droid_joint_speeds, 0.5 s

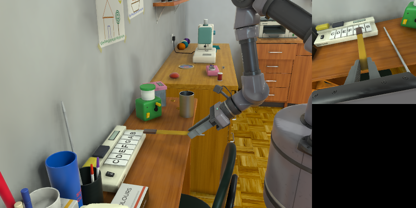R joints -4 55 141 121 74 -34, 414 170 87, 51 59 -63, 76 -65 2, 21. Torso joints 208. Camera -295 720 571, 81 -45 -38, -50 -86 -3

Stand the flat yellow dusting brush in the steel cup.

[0.14, -0.16, -0.07, -0.24, -0.44, -0.22, 1.00, 0.000]
